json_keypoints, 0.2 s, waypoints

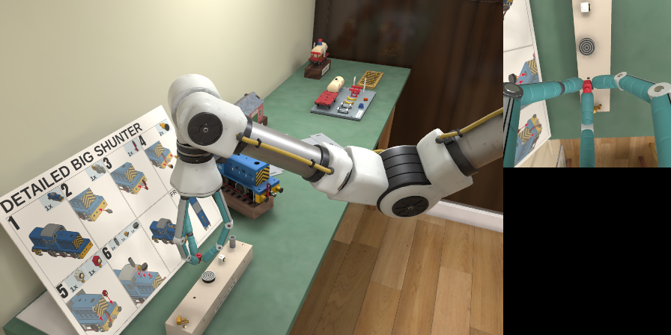R 604 2 122, 1 7 -100, -86 51 3, 9, tips 0 -11 200, 12 6 200, -7 4 199. Base. Camera 241 507 676, 39 -77 -51, -89 -45 1
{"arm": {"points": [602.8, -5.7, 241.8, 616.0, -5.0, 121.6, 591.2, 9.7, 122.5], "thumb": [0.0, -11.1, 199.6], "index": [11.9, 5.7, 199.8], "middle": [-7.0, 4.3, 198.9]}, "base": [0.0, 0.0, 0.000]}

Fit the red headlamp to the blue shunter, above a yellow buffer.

{"arm": {"points": [602.6, -57.2, 258.1, 611.0, -54.9, 138.0, 594.2, -44.0, 138.7], "thumb": [0.0, -2.7, 197.0], "index": [4.7, -3.2, 196.4], "middle": [-5.3, 2.5, 198.4]}, "base": [0.1, -0.2, 0.000]}
